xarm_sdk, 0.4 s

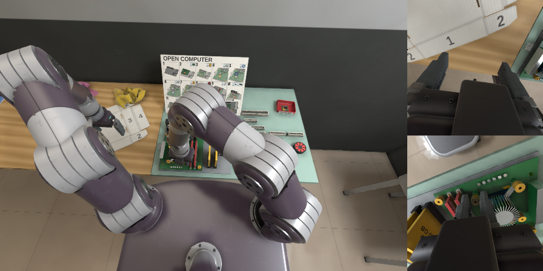R 286 108 45, -1 -1 -100, 16 99 -1, 21. L 369 426 152, 1 0 -100, 0 -100 0, 94. Base. Camera 7 6 809, 48 2 -88, 5 -100 0
right.set_servo_cartesian([286.3, 108.2, 45.0, -179.6, -0.2, 170.5])
right.set_gripper_position(188)
left.set_servo_cartesian([368.7, 425.7, 152.0, -179.9, -0.3, 0.0])
left.set_gripper_position(850)
base.move(0.0, 0.0, 0.0)

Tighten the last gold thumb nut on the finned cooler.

right.set_servo_cartesian([286.2, 107.8, 45.4, -179.7, -0.4, 220.5])
right.set_gripper_position(0)
left.set_servo_cartesian([368.6, 425.4, 152.1, -179.8, -0.4, 0.0])
base.move(0.2, 0.0, 0.0)
